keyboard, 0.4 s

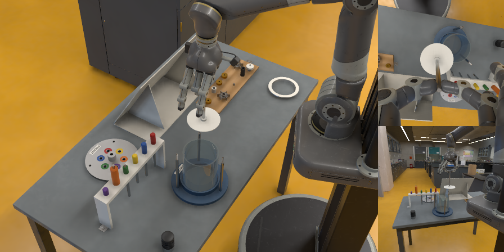R 48 1055 1154, -2 100 -3, -45 -4 -89, 3, tips 0 -18 157, 30 95 176, 0 9 160, -30 94 176. Base. Camera 1431, 0 73 69, 100 0 0

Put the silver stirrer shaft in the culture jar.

> a8 f17 s68 q5 x3
